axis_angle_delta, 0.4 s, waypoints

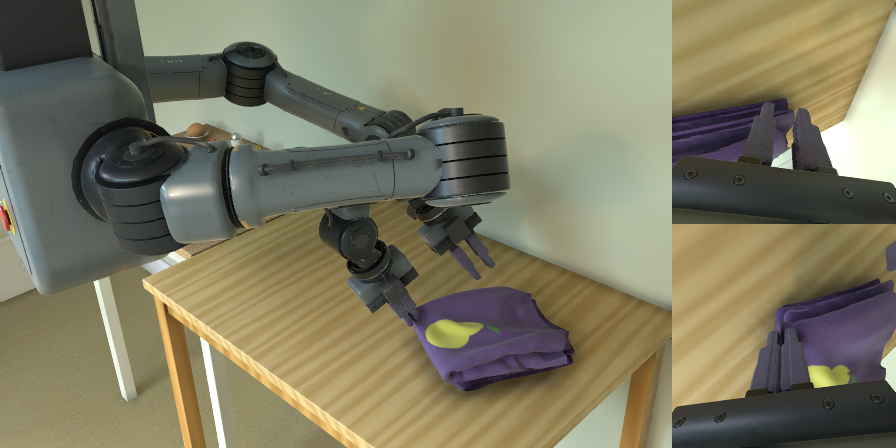R 440 -176 63, 48 -7 -87, 87 -12 48, 5. L 617 -149 75, 42 -41 -81, 86 -12 50, 22. Base. Camera -162 -980 777, 45 76 -47, 85 -53 -5

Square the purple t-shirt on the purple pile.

right position: 0.0 0.0 0.0; rotation: 0.20 0.66 0.73 0.1; gripper: 2.4
left position: 0.0 0.0 0.0
base: 0.0 0.0 0.0
